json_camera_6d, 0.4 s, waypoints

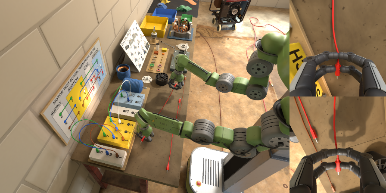R 227 -68 1341, -7 67 74, -86 -41 29, 0, tips 18 -6 130, 18 4 130, -18 12 129, -18 -11 129. L 1 260 1125, 4 61 80, 86 38 -33, 0, tips 18 5 129, 18 -4 129, -18 -11 129, -18 12 129. Base. Camera 1042, -1 -65 -76
{"right": {"position": [0.227, -0.068, 1.341], "rotation": [-0.497, 0.616, -0.610, -0.865, -0.407, 0.294], "gripper": 0.000, "thumb": [0.018, -0.006, 0.130], "index": [0.018, 0.004, 0.130], "middle": [-0.018, 0.012, 0.129], "ring": [-0.018, -0.011, 0.129]}, "left": {"position": [0.001, 0.260, 1.125], "rotation": [0.503, -0.699, 0.508, 0.863, 0.382, -0.330], "gripper": 0.000, "thumb": [0.018, 0.005, 0.129], "index": [0.018, -0.004, 0.129], "middle": [-0.018, -0.011, 0.129], "ring": [-0.018, 0.012, 0.129]}, "base": [0.000, 0.000, 0.000]}

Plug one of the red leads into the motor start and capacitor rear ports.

{"right": {"position": [0.205, -0.086, 1.324], "rotation": [-0.502, 0.332, -0.799, -0.762, -0.607, 0.226], "gripper": 0.000, "thumb": [0.018, 0.017, 0.109], "index": [0.018, -0.030, 0.094], "middle": [-0.018, -0.022, 0.100], "ring": [-0.018, 0.023, 0.099]}, "left": {"position": [-0.010, 0.238, 1.108], "rotation": [0.193, -0.906, 0.377, 0.980, 0.161, -0.114], "gripper": 0.000, "thumb": [0.018, -0.016, 0.111], "index": [0.018, 0.029, 0.097], "middle": [-0.018, 0.021, 0.100], "ring": [-0.018, -0.021, 0.101]}, "base": [0.000, 0.000, 0.000]}
